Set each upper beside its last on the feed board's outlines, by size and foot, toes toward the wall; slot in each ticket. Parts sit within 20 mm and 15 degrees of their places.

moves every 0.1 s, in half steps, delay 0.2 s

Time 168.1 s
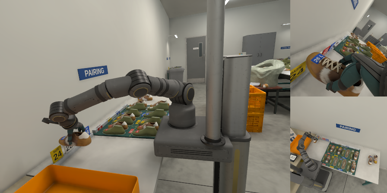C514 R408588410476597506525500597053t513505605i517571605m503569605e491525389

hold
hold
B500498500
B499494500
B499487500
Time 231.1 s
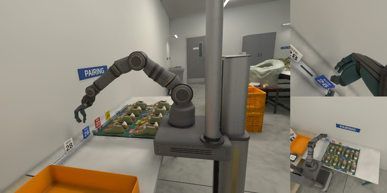C514 R396585454498600502404497528019t513524605i518555606m503555605e492504434

R470516384
R476520411498498499500
R484524442
R492520469
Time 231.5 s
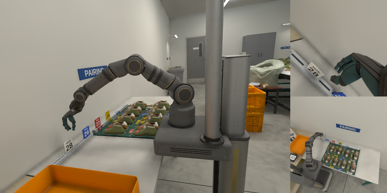C514 R390586433500600501404500526019t513524605i518555606m503555605e488508423

hold
hold
hold
R500500502
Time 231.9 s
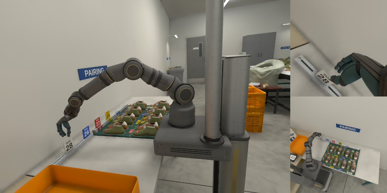C514 R388589425500600500403500526019t513524605i518555606m503555605e486512419

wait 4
R501498504
hold
hold
hold
R500506502
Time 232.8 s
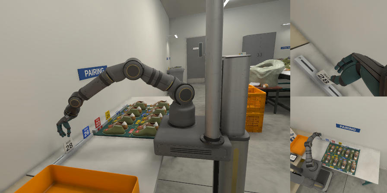C514 R388589425500600500403500526019t513524605i518555606m503555605e486512420

R500514500
R500528500
R498540500
R500546502
R500546502
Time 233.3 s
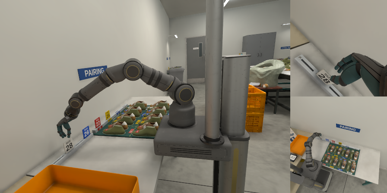C514 R388591425500600500403500526019t513524605i518555606m503555605e486513419

R500542502
R500534502
R500526502
R500516502
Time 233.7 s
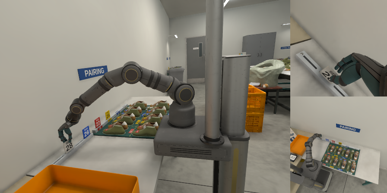C514 R388599425500600500403500526019t513524605i518555606m503555605e484516419

hold
R500504500
hold
hold
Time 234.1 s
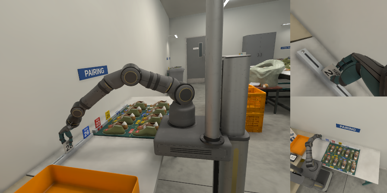C514 R388602425500600500403500526019t513524605i518555606m503555605e483518419

hold
Rt500503500i500496500m500497500
Rt500506500i500494500m500495500
Ri500494500m500495500
Rt500505500i500494500m500495500
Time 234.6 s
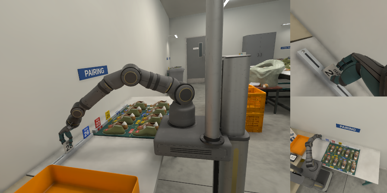C514 R388602425500600500403500526018t513524605i518554606m503554605e483518419

Rt500505500i500494500m500495500
Rt500505500i500493500m500495500
Rt500505500m500494500
Rt500503499m500499500
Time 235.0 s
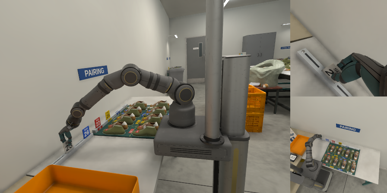C514 R388602425500600500403500526004t513531605i518547606m503548605e483518419

R500498502t500505498i500496498m500500499
R500496502
R500490502
R500480502
